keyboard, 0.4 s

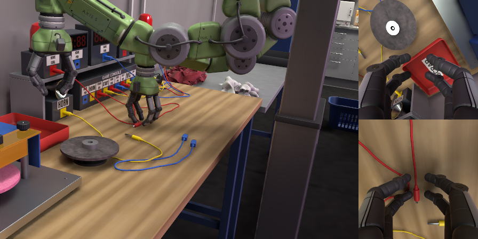R -80 440 1267, 1 100 1, 85 0 -53, 23, tips 18 -20 147, 18 19 147, -18 19 146, -18 -19 146. L -295 281 989, 0 100 0, -87 0 -48, 27, tips 19 22 147, 18 -21 146, -18 -21 146, -18 21 146. Base. Camera 461, 3 32 95, 100 -9 0

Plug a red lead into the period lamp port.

R> a3 f10 w2 x14 thumb 0 7 0 index 0 -6 0 middle 0 -7 0 ring 0 5 0
